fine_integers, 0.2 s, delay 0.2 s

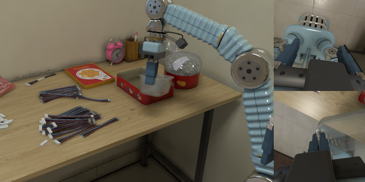R 214 -580 162, 19 12 -97, -81 -54 -23, 6. L 307 -58 223, 0 0 -100, 0 -100 0, 94. Camera 749 100 566, -52 -73 -46, -82 57 3
21434,-58030,16204,-25861,13861,-1667,626,30748,-5793,22315,-31412,11,2,9400

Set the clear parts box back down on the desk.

22430,-57947,15387,-28540,10204,-599,0,30735,-5801,22318,-31423,12,-8,9400
